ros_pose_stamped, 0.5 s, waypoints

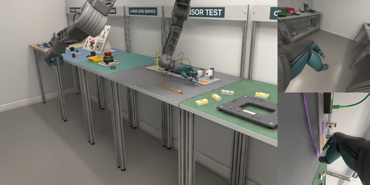R 1 -251 32, -81 2 -58, -2 -100 0, 15, tips 15 26 124, 15 68 125, 7 43 74, -10 40 66. L 533 336 207, 29 -53 -79, -85 -52 4, 15, tips 15 -26 124, 15 -68 125, 7 -44 75, -10 -40 66. Base. Camera -776 1165 539, 62 -71 -34, -76 -64 -6
right_pose: {position: {x: 0.0008, y: -0.2508, z: 0.0318}, orientation: {x: -0.890, y: 0.011, z: 0.456, w: 0.005}}
right_gripper: {position: 0.0153}
right_thumb: {thumb_x: 0.0149, thumb_y: 0.0255, thumb_z: 0.1244}
right_index: {index_x: 0.0151, index_y: 0.0680, index_z: 0.1253}
right_middle: {middle_x: 0.0067, middle_y: 0.0435, middle_z: 0.0742}
right_ring: {ring_x: -0.0097, ring_y: 0.0402, ring_z: 0.0661}
left_pose: {position: {x: 0.5332, y: 0.3359, z: 0.2067}, orientation: {x: 0.830, y: -0.456, z: 0.271, w: 0.173}}
left_gripper: {position: 0.0153}
left_thumb: {thumb_x: 0.0148, thumb_y: -0.0258, thumb_z: 0.1244}
left_index: {index_x: 0.0151, index_y: -0.0683, index_z: 0.1253}
left_middle: {middle_x: 0.0066, middle_y: -0.0438, middle_z: 0.0745}
left_ring: {ring_x: -0.0099, ring_y: -0.0403, ring_z: 0.0658}
base: {forward: 0.0000, left: 0.0000, turn_left: 0.000}

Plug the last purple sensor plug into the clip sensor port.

right_pose: {position: {x: 0.0024, y: -0.2499, z: 0.0122}, orientation: {x: -0.891, y: 0.007, z: 0.455, w: 0.003}}
right_thumb: {thumb_x: 0.0149, thumb_y: 0.0257, thumb_z: 0.1244}
right_index: {index_x: 0.0149, index_y: 0.0677, index_z: 0.1252}
right_middle: {middle_x: 0.0066, middle_y: 0.0436, middle_z: 0.0744}
right_ring: {ring_x: -0.0097, ring_y: 0.0402, ring_z: 0.0662}
left_pose: {position: {x: 0.5332, y: 0.3358, z: 0.2066}, orientation: {x: 0.830, y: -0.456, z: 0.271, w: 0.173}}
left_thumb: {thumb_x: 0.0150, thumb_y: -0.0258, thumb_z: 0.1244}
left_index: {index_x: 0.0150, index_y: -0.0679, index_z: 0.1252}
left_middle: {middle_x: 0.0066, middle_y: -0.0439, middle_z: 0.0747}
left_ring: {ring_x: -0.0099, ring_y: -0.0404, ring_z: 0.0655}
